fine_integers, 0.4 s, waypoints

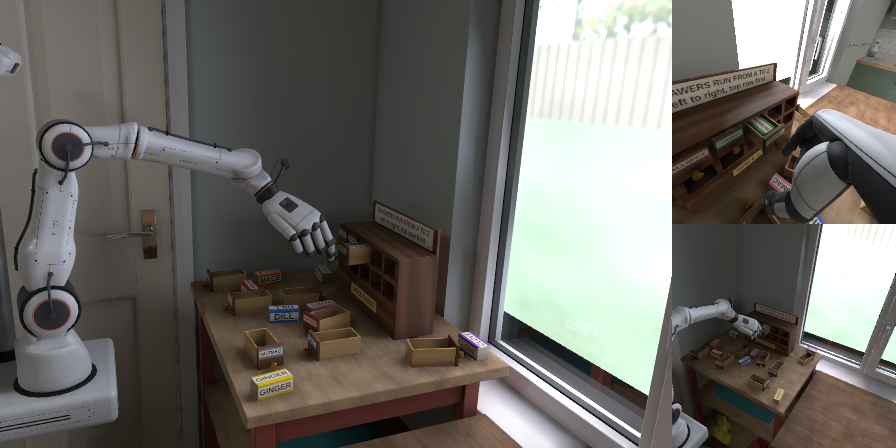R 698 6 170, 42 18 -89, 39 -92 0, 42, tips 21 22 176, 21 110 178, 9 62 105, -14 57 93, -31 56 84. Base. Camera 188 -1279 600, 39 89 -25, 92 -39 3
69846,588,17047,-29036,-5900,-7075,4239,2111,2214,17641,2117,10995,17793,884,6172,10512,-1409,5732,9322,-3056,5596,8406,0,0,0

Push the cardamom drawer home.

73444,445,17162,-29045,-5877,-7081,4251,2111,2229,17642,2111,11010,17794,884,6176,10527,-1412,5738,9343,-2977,5528,8435,-2,-2,0
